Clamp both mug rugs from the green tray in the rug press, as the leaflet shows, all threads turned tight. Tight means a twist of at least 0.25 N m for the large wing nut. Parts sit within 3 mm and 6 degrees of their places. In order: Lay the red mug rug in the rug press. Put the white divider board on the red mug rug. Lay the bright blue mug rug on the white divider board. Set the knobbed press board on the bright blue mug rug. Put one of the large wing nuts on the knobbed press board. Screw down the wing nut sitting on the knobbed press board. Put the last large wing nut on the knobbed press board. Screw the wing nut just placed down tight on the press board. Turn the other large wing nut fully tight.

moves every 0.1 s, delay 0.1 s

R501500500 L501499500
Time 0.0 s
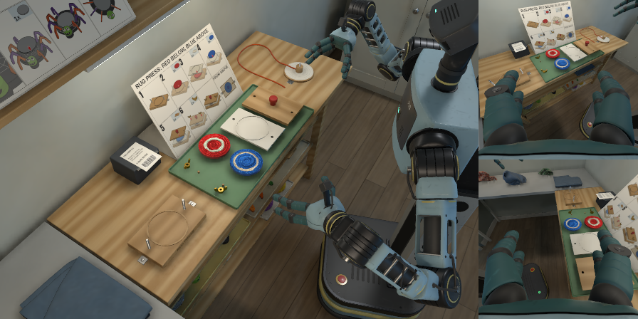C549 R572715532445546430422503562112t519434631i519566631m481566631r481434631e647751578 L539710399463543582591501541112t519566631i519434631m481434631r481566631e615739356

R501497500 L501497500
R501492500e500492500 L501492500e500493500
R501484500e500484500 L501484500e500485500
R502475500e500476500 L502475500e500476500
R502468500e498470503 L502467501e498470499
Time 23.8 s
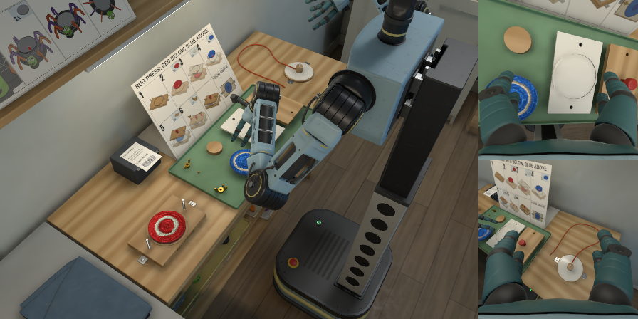C549 R568712602417556500504505600112t519434631i519566631m481566631r481434631e655727557 L511760512479591536548478585112t519572627i519428628m481428628r481572628e519727418

L517502522501511501500
L510501512
L505501505501503500500
hold
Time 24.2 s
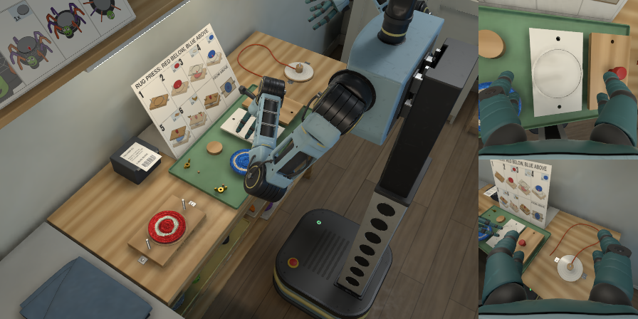C549 R568712602417556500504505600112t519434631i519566631m481566631r481434631e655727557 L515761518481591538557478579112t519572627i519428628m481428628r481572628e519728423

hold
hold
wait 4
L499502500498500499500
L498505502495500497500
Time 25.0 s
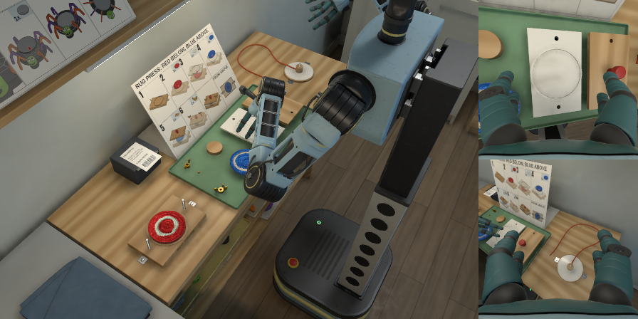C549 R568712602417556500504505600112t519434631i519566631m481566631r481434631e655727557 L515761518482591538557478579112t519572627i519428628m481428628r481572628e519728423

L497510505490500495500
L497514508485500493500
L497518511481500491500e489492542
L497520512479501490500e485487546
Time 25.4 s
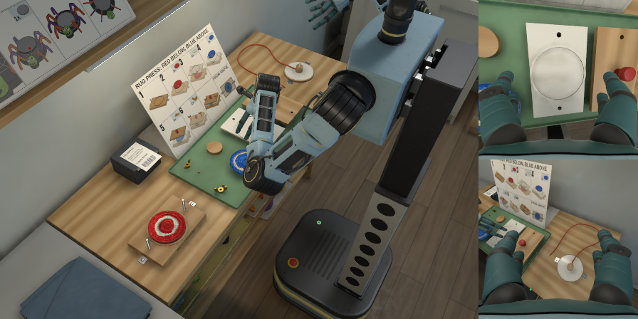C549 R568712602417556500504505600112t519434631i519566631m481566631r481434631e655727557 L514766520488596525556485582112t519572627i519428628m481428628r481572628e517728431

L496520512480501490500e484483545
L496520510482500491500e490485541
L497518507486500493500e497490532
L498518504490500496500
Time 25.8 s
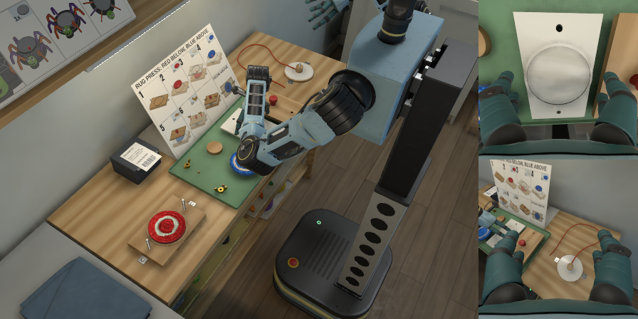C549 R568712602417556500504505600112t519434631i519566631m481566631r481434631e655727557 L513773524498600504555497583112t519572627i519428628m481428628r481572628e514723445

L499517501495500498500
L500516500
L500513499
L500510499
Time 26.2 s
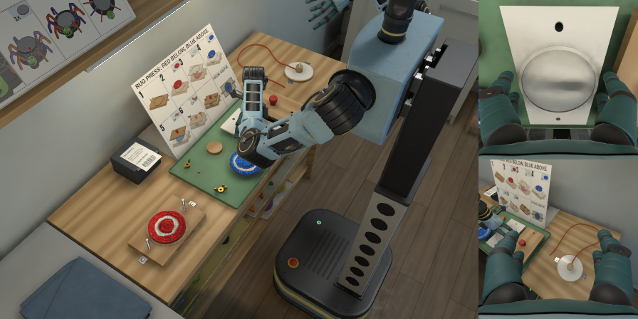C549 R568712602417556500504505600112t519434631i519566631m481566631r481434631e655727557 L513778524500600500555500583112t519572627i519428628m481428628r481572628e515723448

hold
hold
hold
Lt500495503i500505503m500507503r500495503
Lt500489504i500511504m500513503r500489504
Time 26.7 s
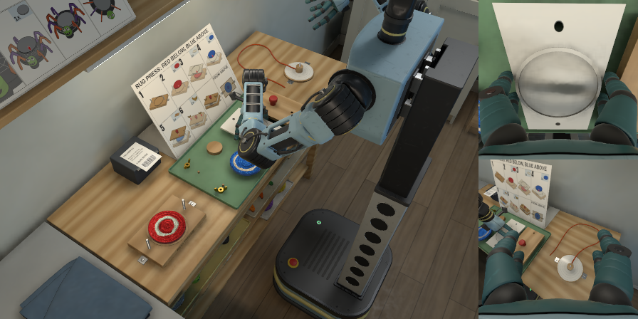C549 R568712602417556500504505600112t519434631i519566631m481566631r481434631e655727557 L513779524500600500555500583112t519572627i519428628m481428628r481572628e515723448

Lt500496501i500506502m500505501r500498500
Lt500499501i500504502m500505503r500496502
Lt500495502i500510504m500511505r500489504
Lt500490504i500515505m500517506r500484506
Lm500516505
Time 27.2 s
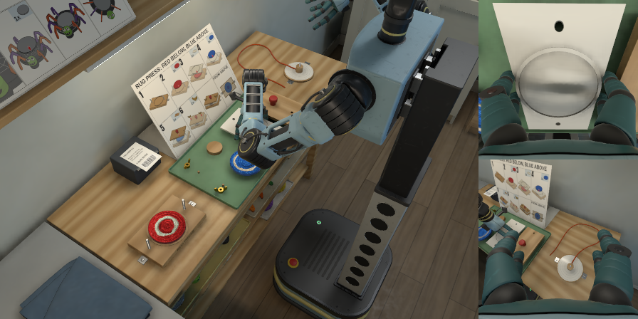C549 R568712602417556500504505600112t519434631i519566631m481566631r481434631e655727557 L513779524500600500555500583112t519570629i519431629m481431629r481570629e515723448

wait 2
L500498499
L500494498
L498487495501498500500
L495480490503496501500
L490474481505492503500
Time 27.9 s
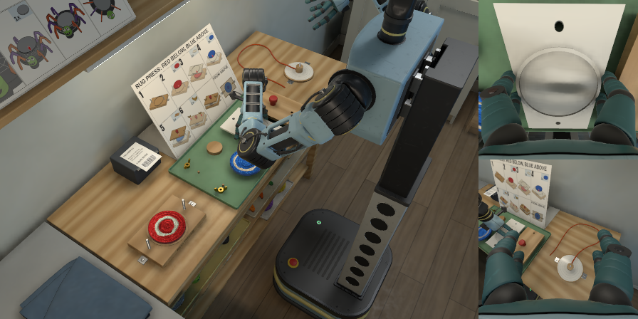C549 R568712602417556500504505600112t519434631i519566631m481566631r481434631e655727557 L513777524500600500555500584112t519570629i519431629m481431629r481570629e514723446

L485470472508489505500
L479469463510485507500
L476468458512482508500e494498445
L474469454512480508500
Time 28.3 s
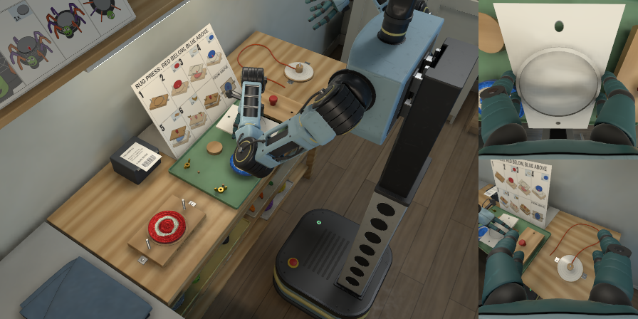C549 R568712602417556500504505600112t519434631i519566631m481566631r481434631e655727557 L508768516494599509544495590112t519570629i519431629m481431629r481570629e511722432

L473469453512479508500
L472470452512479508500
L472472452512479508500
L471476450510479507500
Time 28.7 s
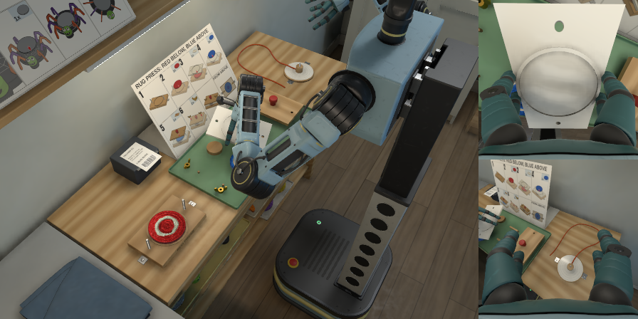C549 R568712602417556500504505600112t519434631i519566631m481566631r481434631e655727557 L499759502482596520524484596112t519569629i519431629m481431629r481570629e511719413

L469481448508478505500
L467487445505476503500
L465493443503475502500e509468453
L464497441501475501500
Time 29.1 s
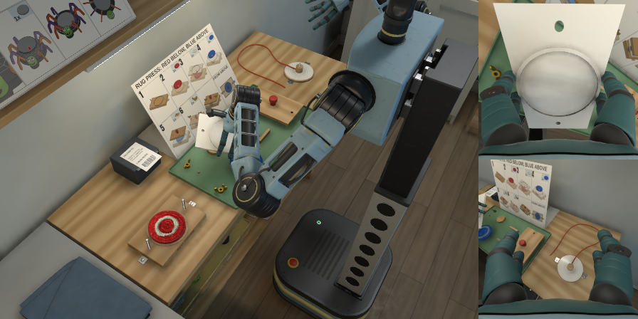C549 R568712602417556500504505600112t519434631i519566631m481566631r481434631e655727557 L489753486472593523501476597112t519569629i519431629m481431629r481570629e513709395

L463499440500475500500
L464499440500475499500
L464500441500475498500
L466501444499475496500
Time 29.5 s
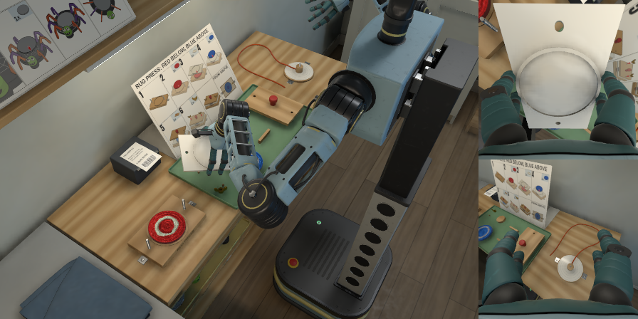C549 R567712602417556500504505600112t519434631i519566631m481566631r481434631e655727557 L477753467467593515474475593112t519569629i519431629m481431629r481570629e515696383

L467503447499476493500
L469505451499478490500
L470507453499479487500
L470508454500479486500
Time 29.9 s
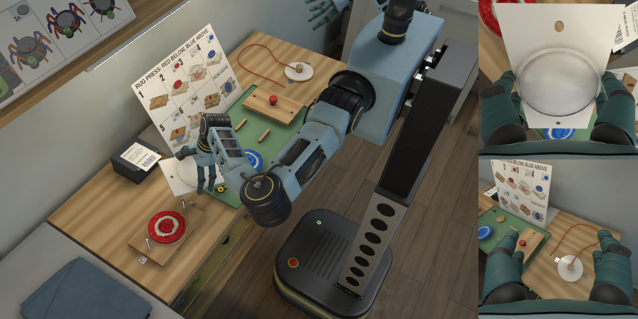C549 R567712602417556500504505600112t519434631i519566631m481566631r481434631e655727557 L466755450472596507449479583112t519569629i519431629m481431629r481570629e515685379

L471509453499479485500
L470508453499479485500
L472509454499480486500
L474511458500482487500
